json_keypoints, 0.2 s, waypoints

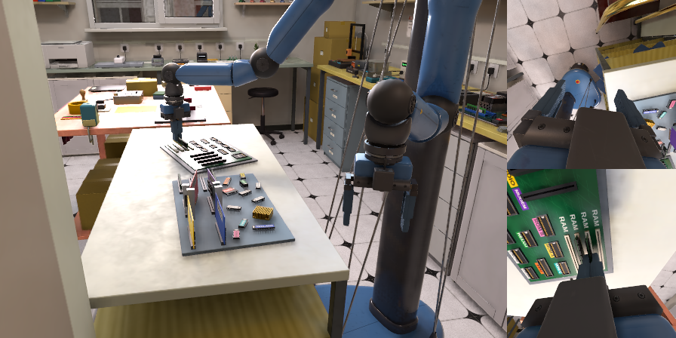R 526 -502 58, 0 0 -100, 99 13 0, 5. L 354 365 114, 1 1 -100, 81 -59 0, 94. Base. Camera 827 879 477, -37 -85 -37, -92 40 0
{"right": {"points": [526.2, -502.2, 177.7, 513.8, -503.9, 57.7, 538.3, -500.8, 57.7]}, "left": {"points": [352.4, 363.5, 234.3, 399.9, 331.3, 114.5, 307.8, 398.4, 114.1]}, "base": [0.0, 0.0, 0.000]}

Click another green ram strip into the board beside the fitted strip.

{"right": {"points": [525.7, -501.4, 176.3, 515.8, -502.9, 56.3, 535.6, -500.4, 56.3]}, "left": {"points": [352.1, 363.9, 234.3, 399.6, 331.6, 114.5, 307.5, 398.7, 114.1]}, "base": [0.0, 0.1, 0.000]}
